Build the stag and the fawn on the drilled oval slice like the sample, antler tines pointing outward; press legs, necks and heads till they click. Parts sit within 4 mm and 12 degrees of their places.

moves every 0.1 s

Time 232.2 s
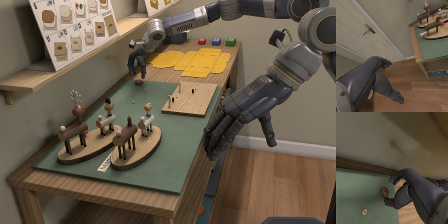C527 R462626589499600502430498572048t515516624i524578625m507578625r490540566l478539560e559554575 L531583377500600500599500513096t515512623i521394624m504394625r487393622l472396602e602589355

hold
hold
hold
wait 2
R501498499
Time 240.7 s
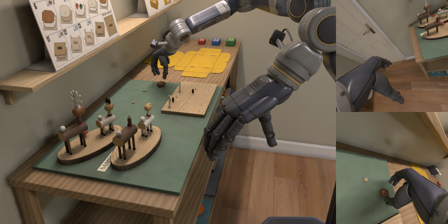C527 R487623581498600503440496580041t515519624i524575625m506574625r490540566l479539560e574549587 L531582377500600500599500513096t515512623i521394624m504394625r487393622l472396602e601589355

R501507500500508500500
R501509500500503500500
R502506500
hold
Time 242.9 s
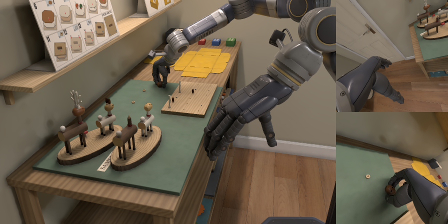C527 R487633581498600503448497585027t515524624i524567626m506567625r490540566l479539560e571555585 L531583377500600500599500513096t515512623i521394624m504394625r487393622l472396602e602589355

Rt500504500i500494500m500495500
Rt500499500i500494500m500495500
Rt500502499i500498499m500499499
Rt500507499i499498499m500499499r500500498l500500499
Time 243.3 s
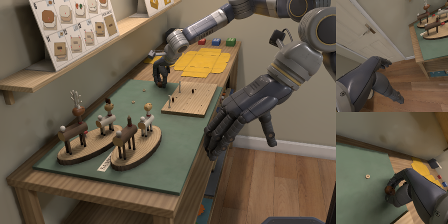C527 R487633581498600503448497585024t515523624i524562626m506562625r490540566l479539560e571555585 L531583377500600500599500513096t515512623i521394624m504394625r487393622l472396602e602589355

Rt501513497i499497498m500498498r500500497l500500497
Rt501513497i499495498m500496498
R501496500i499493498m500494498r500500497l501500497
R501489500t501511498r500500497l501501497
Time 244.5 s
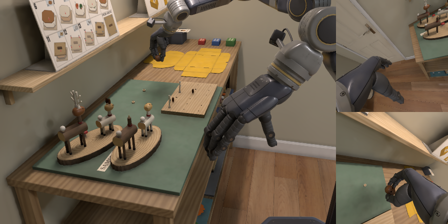C527 R486601576498600503442497582022t515526624i524563625m506563625r490541557l479541552e574537586 L531582377500600500599500513096t515512623i521394624m504394625r487393622l472396602e602589356

R498477482499497500500m500495498r499501499l500501499e495488495
R498482480500497500500
R498487476500497500500
R498493471499496500500r500502499
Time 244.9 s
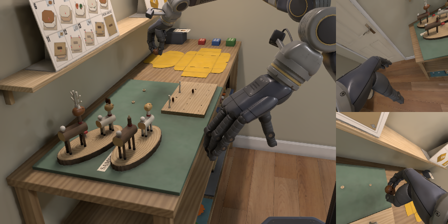C527 R485593569499600502439498579022t515526624i524563625m506563625r490542556l478542551e571533584 L531583377500600500599500513096t515512623i521394624m504394625r487393622l472396602e602589355

R496497464499495500500e484497488
R495499456500495499500e478497483
R494499450500494499500e475501480
R494499448499493500500e475502478
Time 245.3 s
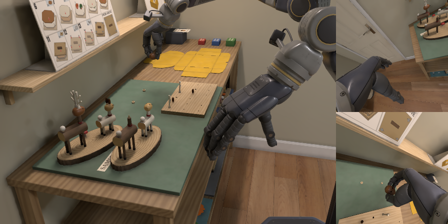C527 R482592548499600501432499573022t515526624i524563625m506563625r490543556l478542551e562532578 L531582377500600500599500513096t515512623i521394624m504394625r487393622l472396602e602589355

R495499448499493500500e476500476
R495499448499493499500e475502473
R494499448499493499500e476502471
R494500448499493500500e477502469
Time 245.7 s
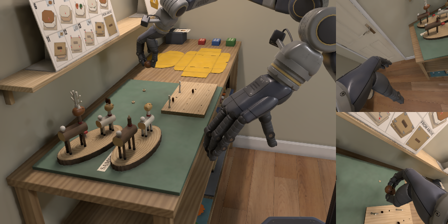C527 R479592525500600500424500565022t515526624i524563625m506563625r490543556l478542551e551533566 L531583377500600500599500513096t515512623i521394624m504394625r487393622l472396602e602589355

R494500449500493500500e479503468
R494499449500493500500e480505466
R495499449499493500500e482505465
R495500449499493500500e484502462
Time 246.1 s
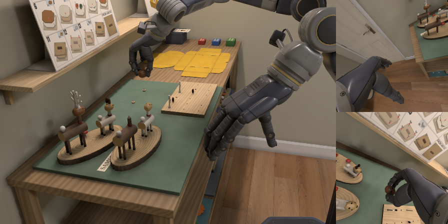C527 R475592502501600499418501557022t515526624i524563625m506563625r490543556l478542551e542534551 L531583377500600500599500513096t515512623i521394624m504394625r487393622l472396602e602589355

R494500449499493500500
R494499448499493500500
R495499449500494500500
R495499449500494500500e493503453
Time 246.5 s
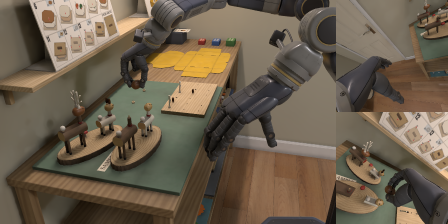C527 R472592478502600499412502548022t515526624i524563625m506563625r490543556l478542551e537536533 L531583377500600500599500513096t515512623i521394624m504394625r487393622l472396602e602589355

R495500451499494500500e496501453
R495501454499495500500
R496505463499496500500
R497512474
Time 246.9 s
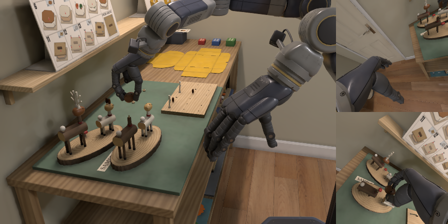C527 R469593458503600499409503541022t515526624i524563625m506563625r490543556l478542551e536538514 L531583377500600500599500513096t515512623i521394624m504394625r487393622l472396602e602589355

R499515487500498501500
R500513496
R501508501
R501503501
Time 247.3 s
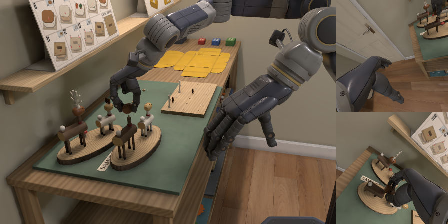C527 R468599454502600499408503540022t515526624i524563625m506563625r490543556l478542551e536542510 L531583377500600500599500513096t515512623i521394624m504394625r487393622l472396602e602589355

R501500501
hold
hold
hold
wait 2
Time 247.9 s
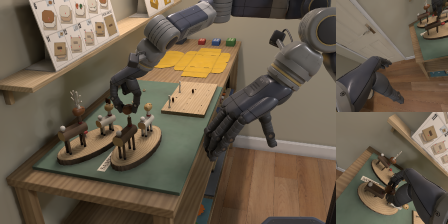C527 R468599454502600499408502540022t515526624i524563625m506563625r490543556l478542551e536542510 L531583377500600500599500513096t515512623i521394624m504394625r487393622l472396602e602589355

R502499502
hold
hold
hold
R501501501500498500500
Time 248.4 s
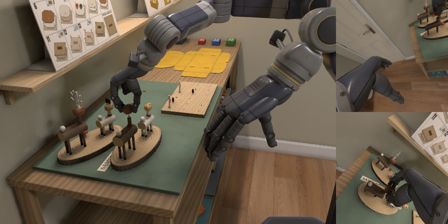C527 R468599454502600499408502539022t515526624i524563625m506563625r490543556l478542551e536542510 L531583377500600500599500513096t515512623i521394624m504394625r487393622l472396602e602589355

R501502501500497500500
R501502501500498500500t502512497i499495499m499495498
R501503502
R501503503
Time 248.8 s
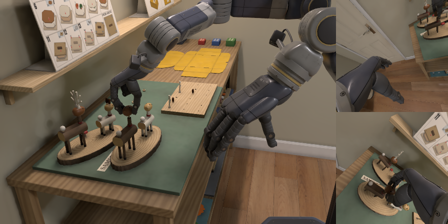C527 R468601454502600499407502537022t516527624i524564626m506563625r490543556l478542551e536543511 L531583377500600500599500513096t515512623i521394624m504394625r487393622l472396602e602589355

R500503503
R501503502
R501503501
R501501501t500510498i500493498
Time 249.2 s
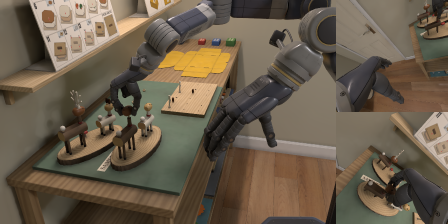C527 R468602455502600499407502537020t517528624i524563626m506562625r490543556l478542551e536544511 L531583377500600500599500513096t515512623i521394624m504394625r487393622l472396602e602589355

hold
hold
hold
R501495501
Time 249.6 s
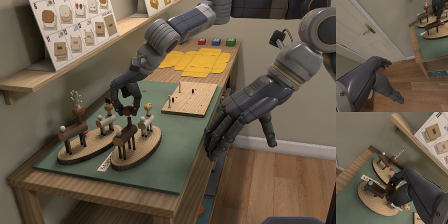C527 R468602455502600499407503537020t516528624i525563625m506562625r490543556l478542551e536544511 L531583377500600500599500513096t515512623i521394624m504394625r487393622l472396602e602589355

R501491501
R501492501
hold
hold
hold
